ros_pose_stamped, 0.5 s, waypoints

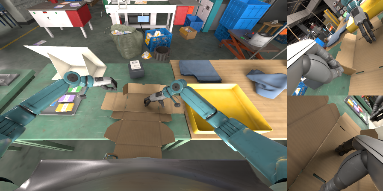R 452 -72 817, 1 0 -100, 11 99 0, 96, tips 15 -12 123, 21 106 124, 4 106 125. L 520 185 905, 16 -34 -93, -39 84 -38, 0, tips 14 -46 122, 21 -49 125, 5 -48 124. Base. Head 0 54. Camera 130 0 1378, 58 0 -81, 0 -100 0
right_pose: {position: {x: 0.4519, y: -0.0719, z: 0.8168}, orientation: {x: 0.055, y: 0.998, z: 0.002, w: 0.004}}
right_gripper: {position: 0.0960}
right_thumb: {thumb_x: 0.0152, thumb_y: -0.0123, thumb_z: 0.1230}
right_index: {index_x: 0.0211, index_y: 0.1058, index_z: 0.1242}
right_middle: {middle_x: 0.0041, middle_y: 0.1065, middle_z: 0.1254}
left_pose: {position: {x: 0.5199, y: 0.1854, z: 0.9047}, orientation: {x: -0.212, y: 0.958, z: -0.187, w: 0.044}}
left_gripper: {position: 0.0000}
left_thumb: {thumb_x: 0.0140, thumb_y: -0.0459, thumb_z: 0.1224}
left_index: {index_x: 0.0215, index_y: -0.0489, index_z: 0.1250}
left_middle: {middle_x: 0.0053, middle_y: -0.0478, middle_z: 0.1239}
base: {forward: 0.0000, left: 0.0000, turn_left: 0.000}
head: {pan: 0.002, tilt: 0.950}

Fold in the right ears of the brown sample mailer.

right_pose: {position: {x: 0.4516, y: -0.0747, z: 0.8067}, orientation: {x: 0.060, y: 0.998, z: -0.020, w: -0.001}}
right_thumb: {thumb_x: 0.0150, thumb_y: -0.0119, thumb_z: 0.1231}
right_index: {index_x: 0.0212, index_y: 0.1056, index_z: 0.1243}
right_middle: {middle_x: 0.0009, middle_y: 0.1043, middle_z: 0.1273}
left_pose: {position: {x: 0.4834, y: 0.1882, z: 0.9026}, orientation: {x: -0.195, y: 0.961, z: -0.192, w: 0.039}}
left_gripper: {position: 0.0019}
left_thumb: {thumb_x: 0.0157, thumb_y: -0.0311, thumb_z: 0.1243}
left_index: {index_x: 0.0214, index_y: -0.0658, index_z: 0.1259}
left_middle: {middle_x: 0.0036, middle_y: -0.0717, middle_z: 0.1269}
base: {forward: 0.0000, left: 0.0001, turn_left: 0.000}
head: {pan: -0.001, tilt: 0.949}
